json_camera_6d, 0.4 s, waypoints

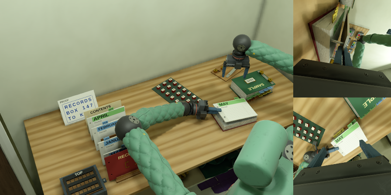R 473 -121 1740, 0 72 70, 100 6 -7, 102. L 406 76 1803, 100 7 5, 9 -74 -67, 5. Base. Camera 1388, -1 -72 -70
{"right": {"position": [0.473, -0.121, 1.740], "rotation": [0.090, -0.694, 0.714, 0.996, 0.062, -0.066], "gripper": 0.102}, "left": {"position": [0.406, 0.076, 1.803], "rotation": [0.005, -0.672, 0.741, 0.087, -0.738, -0.670], "gripper": 0.005}, "base": [0.000, 0.000, 0.000]}

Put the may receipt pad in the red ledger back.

{"right": {"position": [0.473, -0.121, 1.740], "rotation": [0.090, -0.694, 0.714, 0.996, 0.062, -0.066], "gripper": 0.102}, "left": {"position": [0.405, 0.083, 1.810], "rotation": [0.006, -0.675, 0.738, 0.065, -0.736, -0.674], "gripper": 0.000}, "base": [0.000, 0.000, 0.000]}
